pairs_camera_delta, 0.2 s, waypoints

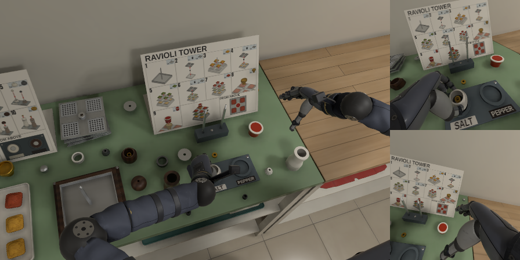R 293 -58 990, -48 49 73, -10 -86 51, 96, tips 15 -12 123, 21 106 124, 4 106 125, -13 107 122, -28 104 102. L 59 133 1043, 35 32 88, 39 81 -44, 23, tips 15 -21 124, 15 -72 125, 6 -45 63, -10 -43 56, -22 -42 50. Base. Camera 1015, 7 -52 -85

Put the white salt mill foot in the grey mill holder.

R: position x=+0 y=+0 z=+0 thumb thumb_x=+0 thumb_y=+0 thumb_z=+0 index index_x=+0 index_y=+0 index_z=+0 middle middle_x=+0 middle_y=+0 middle_z=+0 ring ring_x=+0 ring_y=+0 ring_z=+0 little little_x=+0 little_y=+0 little_z=+0 | L: position x=+0 y=+3 z=+5 grip=-15 thumb thumb_x=+1 thumb_y=-21 thumb_z=-5 index index_x=+3 index_y=+22 index_z=-6 middle middle_x=+0 middle_y=+0 middle_z=+0 ring ring_x=+0 ring_y=+0 ring_z=+0 little little_x=+0 little_y=+0 little_z=+0
